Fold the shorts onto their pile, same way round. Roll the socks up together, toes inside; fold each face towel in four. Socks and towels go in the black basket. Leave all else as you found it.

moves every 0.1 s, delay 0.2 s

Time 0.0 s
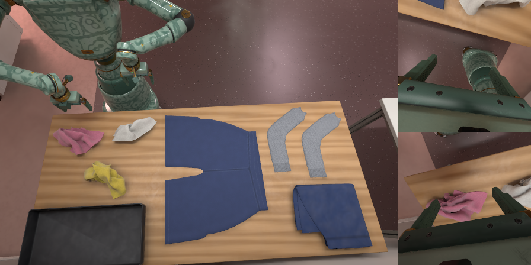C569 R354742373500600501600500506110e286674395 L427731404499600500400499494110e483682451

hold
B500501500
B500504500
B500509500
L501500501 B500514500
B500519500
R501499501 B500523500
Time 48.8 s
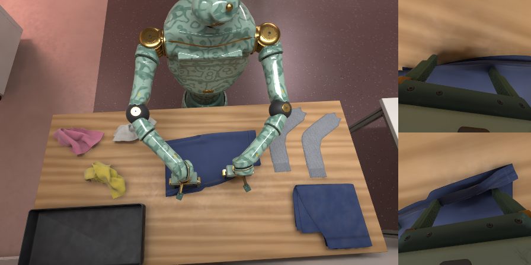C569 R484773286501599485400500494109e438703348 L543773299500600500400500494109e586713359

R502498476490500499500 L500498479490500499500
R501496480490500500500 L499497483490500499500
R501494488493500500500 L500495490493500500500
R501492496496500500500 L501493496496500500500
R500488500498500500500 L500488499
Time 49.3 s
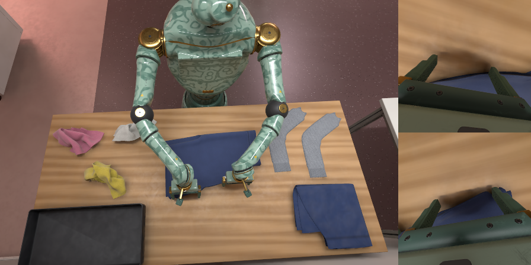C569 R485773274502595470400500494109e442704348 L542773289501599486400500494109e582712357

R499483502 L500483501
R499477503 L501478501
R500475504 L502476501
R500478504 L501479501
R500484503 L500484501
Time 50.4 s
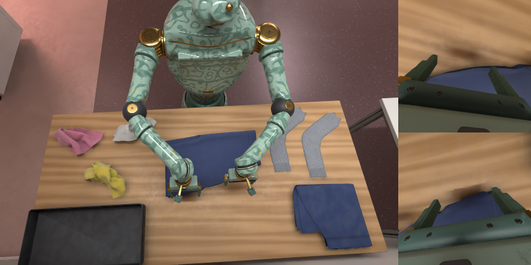C569 R485758275502594466400500494109e437696348 L543759288501599483400500494109e586706357

R502499503 L498500509501500500500
R504500505502500500494 L496500519502500500494
R507500507503500500500 L493500529504500500500
R509500509504500500495 L490501536506500501495
R510501509505500500500 L489501537506500501500
R510502509505500500495 L488502538506500500495
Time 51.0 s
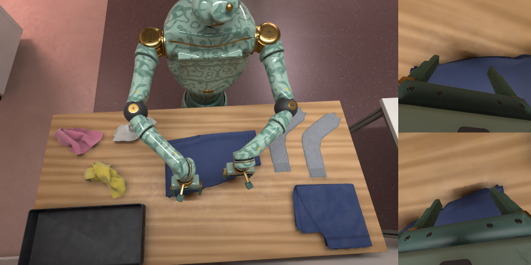C569 R487759277502595469400500494098e438696347 L541759297501599487400500494098e590707358

R512502509504500500500 L487502537507500500500
R512503510504500501496 L486502536507500500495
R512503510504500501500 L485502534505500500500
R513503509504500500495 L484503534504500501496
R513503509504500500500 L482503533
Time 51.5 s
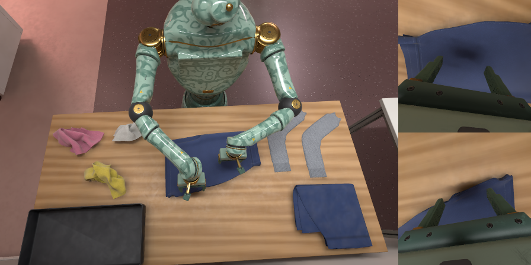C569 R493760282501597477400500494089e443696347 L534760316501600497400500494088e594707359

R515504509503500500496 L481504531502500500496
R515504509503500500500 L480505530
R516505509503500500496 L478506530501500500496
R516505508503500500500 L477506528
R517506509503500500496 L476506528500500500496
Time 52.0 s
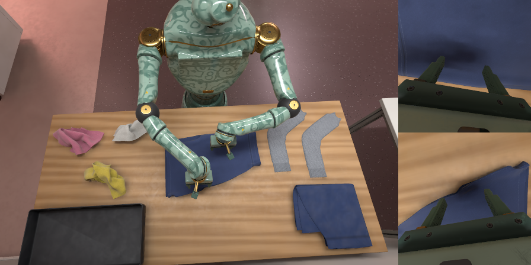C569 R501762286501599484400500494076e449697347 L524763333500600500400500494076e593708359

R518507509503500500500 L475507527e482508498
R518507509502500500500 L474507526
R515506507502500500500 L479506520
R510504505 L485504514
R505501503 L492502508
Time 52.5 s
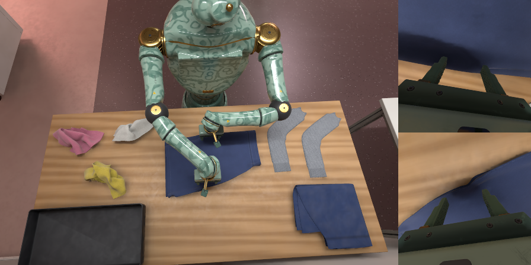C569 R510766291501599489400500494072e458699347 L511766347500600500400500494072e585711358

L497500503500500500497
R500499500 L500500501500500500497
hold
hold
L500499500
hold
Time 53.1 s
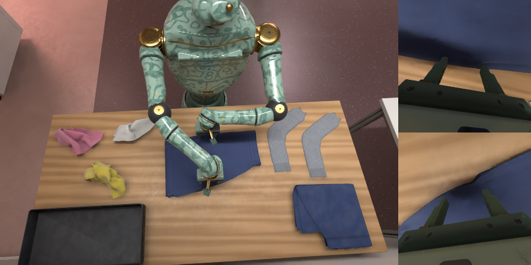C569 R512767291501599489400500494072e461699348 L509767350500600500400500494069e581711357

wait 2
R501501501 L501501499
R501503502 L501503497
R501505503 L502506495
R501506503 L502507494
R502507502 L502507494
R502508502 L502507496
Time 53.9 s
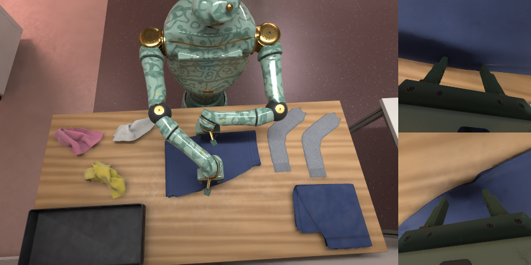C569 R513768292501599489400500494072e461700348 L509769348500600500400500494069e581712358

R501508502 L502507498
R500508501 L501507499
R500508501 L500507500
R500508501 L500507501
R500507500 L500506501
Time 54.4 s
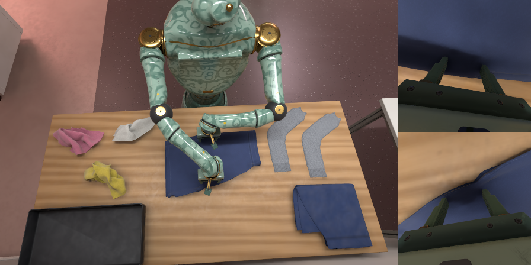C569 R513772293501599489400500494072e462703348 L510772346500600500400500494069e582715359

R500505500 L500505501
R500502501500500500497
hold
R500501500
hold
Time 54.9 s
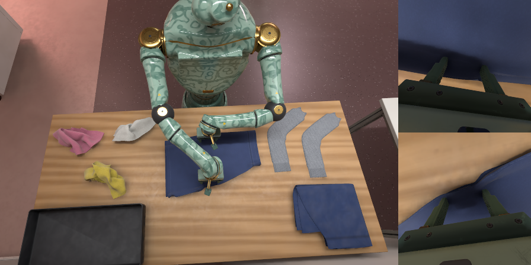C569 R513776293501599489400500494070e463704349 L510775346500600500400500494069e582717359

hold
hold
R500501500500500500490 L500502500501500500490
R500501500500500500490 L500502500501500500490
L500502501
R499501500500500500503 L500502501500500500503
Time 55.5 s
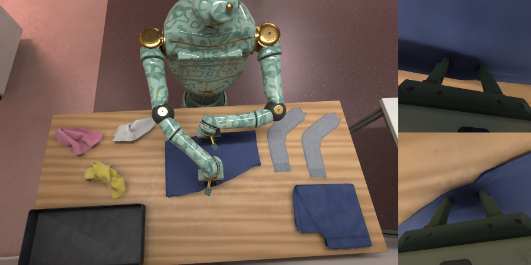C569 R513776293501599490400500494059e463705349 L510775346500600500400500494059e582717359

R499501500500500500493 L500502501500500500493
R500501500500500500490 L500502501500500499490
hold
hold
R500501500500500500492 L501502501500500500492
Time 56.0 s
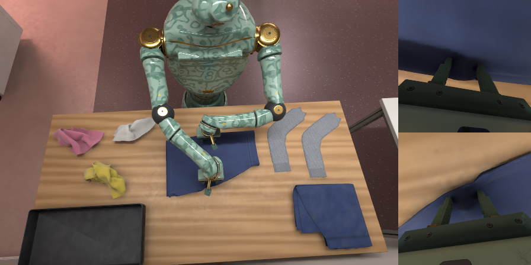C569 R513776293501599490400500494052e463705349 L510775346500600500400500494052e581717359

hold
hold
R500501500500500500492 L500502501500500500492
hold
hold
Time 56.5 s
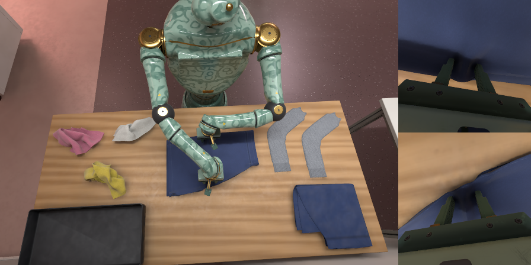C569 R513776293501599490400500494037e463705349 L510775346500600500400500494037e582717359

R500502500500500500491 L501502500501500500491
hold
R500501501500499500503 L500503501500500500503
hold
R500502500500500500493 L500502501500500499490
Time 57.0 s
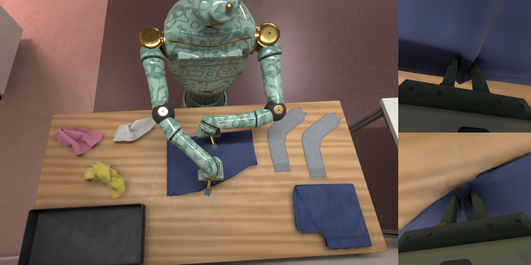C569 R513776293501599490400500494028e464705349 L510775346500600500400500494029e582717359

L501502501500500499490
hold
hold
L500503501501500500500
hold
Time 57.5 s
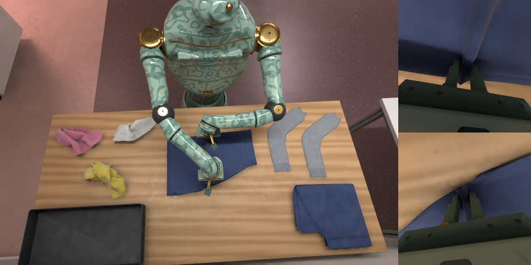C569 R513776293501599490400500494022e464705349 L510775346500600499400500494022e581717359

R500502500500500500490 L501503501501500500490
R500502500500500500490 L501503501500500500490
R500502500500500500504
L500503501
hold
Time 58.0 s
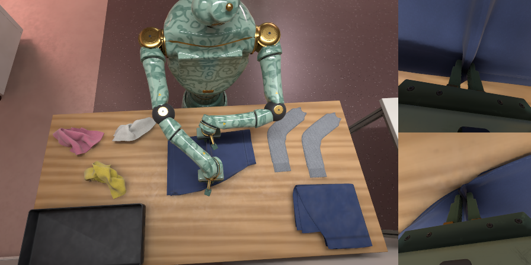C569 R513776293501599490400500494014e464705349 L510775346500600499400500493014e582717359

hold
R500500500 L500500500500500500500
L500500500500500500503
hold
hold
hold
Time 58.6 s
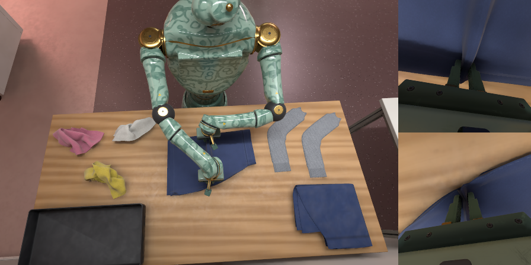C569 R513776293501600490400500494016e464704349 L510775346500600499400500493017e582716359

R500496500500500500492 L500496501500500500492
R500491500500500500492 L500492501500500500492
R500486501500500500493 L500487501500500500493
R499483501 L500483501500500500495
R499481501 L500480501501500500495
R500480501 L499481501501500500495
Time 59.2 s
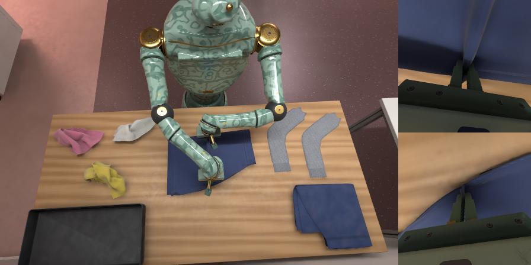C569 R513772293501600490400500494005e463703348 L510772346500600499400500493010e582714358

R500481501 L499481501
R500481501499500500500 L500482501
R500485501 L500485501
R500489501 L500489501
R500495501 L500494500
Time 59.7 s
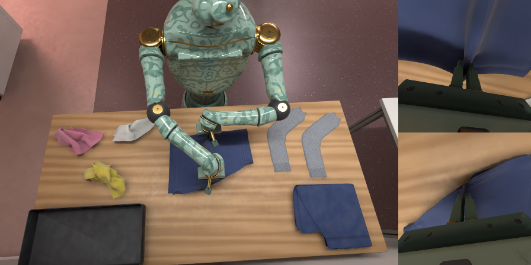C569 R513763293501599490400500494005e460697347 L510762346500600500400500493008e582707356

R500498501
hold
hold
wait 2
R500503500 L500504501
R500507501 L500508501
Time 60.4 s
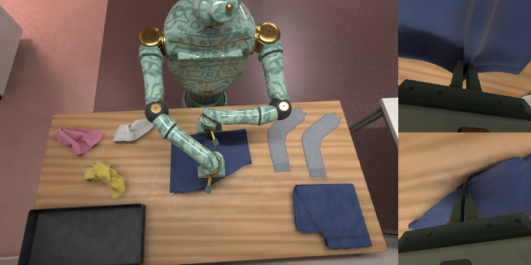C569 R513760293501599489400500494005e459695347 L510760346500600500400500493008e582705356

R500512501 L500513501
R500515501 L500516500e499516504
R500517501 L500517501
R500517501 L500517500
R500517501 L500517500
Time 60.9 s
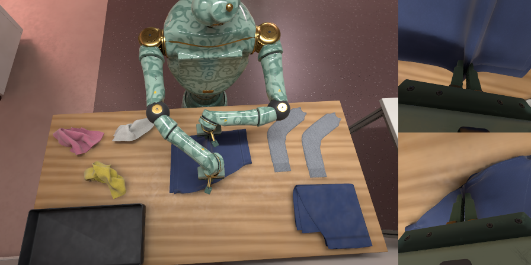C569 R513765293501599489400500494005e460698347 L510765346500600500400500493008e582709357

R500516500 L500517501500501500504
R500515501 L500514501
R500512501500499500513 L501512501500500500510
R499507501 L501508501500500500508
R500503501500500500500
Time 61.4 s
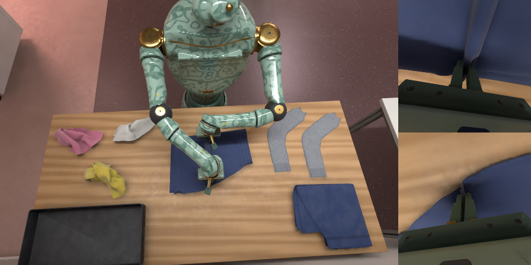C569 R513773293501599489400500494005e462703348 L510773346500600500400500494009e582715359

hold
R501501500500500500513 L501503501501500500513
hold
L500503501
hold
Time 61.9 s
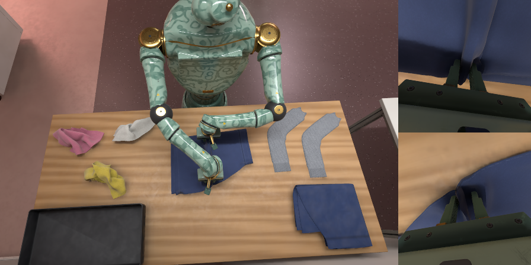C569 R513775294501599489400500494030e462704349 L510774346500600500400500494020e582716359

R500501500500500500514 L500503501500500499514
hold
R500501500500500500513 L500503501501500500513
hold
R501501500500500500514 L500502501500500499513
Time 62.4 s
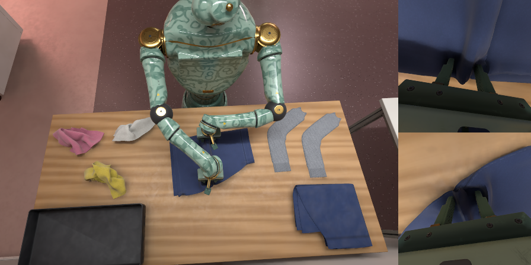C569 R513775294501599490400500494044e462704349 L510775346500600499400500494044e582716359

L500502501500500499500
R501501500499500501506 L500501501501500500507
hold
hold
hold
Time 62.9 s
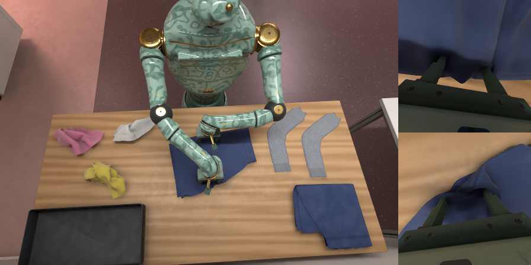C569 R513775294501599490400500494076e462704349 L510775346500600500400500494076e582716359

R500492501 L500492501
R499481502500500500504 L501481500500500500504
R498474502 L502474499
R497473503500499500503 L503474500500502499500
R496482504501492501500 L504482499500508500500
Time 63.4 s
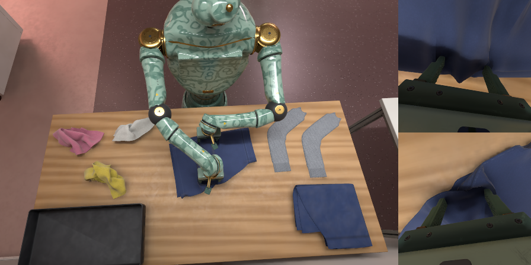C569 R513773294501599489400500493080e460702348 L510773346500600500400500494080e582714358

R494492504501486501503 L506492498500514500505e505501502
R494497504501483501500 L508497499500518500500
R494498504501482501500 L508498499500519500503
R493498505501481501500 L509498499500518500500
R492498505501481501505 L511498498501518500500
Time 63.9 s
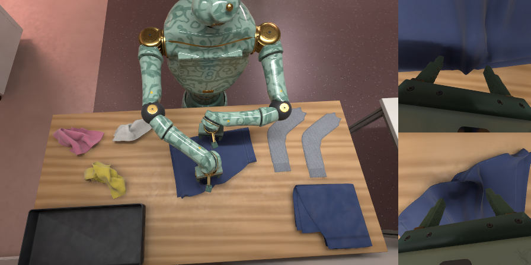C569 R510764295501600490403499476086e454696347 L513764345500600500401500512085e585710358

R491498505501482501500 L512498498500518500500
R491498505501482501500 L513499499500518500505
R490498505501482501500 L515499499500518499500
R489498505501482502505 L516498498500518499503e512506505
R487499506501482502500 L517498498500518500500
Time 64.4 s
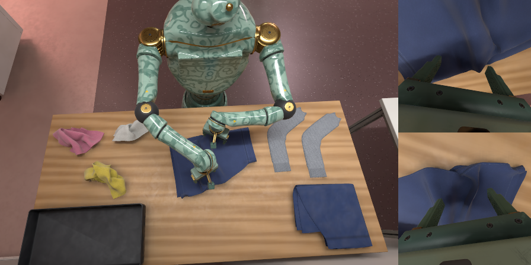C569 R506763298503600492417498445091e449694346 L519763344499600500411499545093e590711359

R487499506502482501503 L518499498500518500500
R487498505502482501500 L519499498500518500500
R486499506501482501500 L520499498500518500505
R485499507501482501500 L522499498500518500500
R484499506501482501505 L523499498500518500500
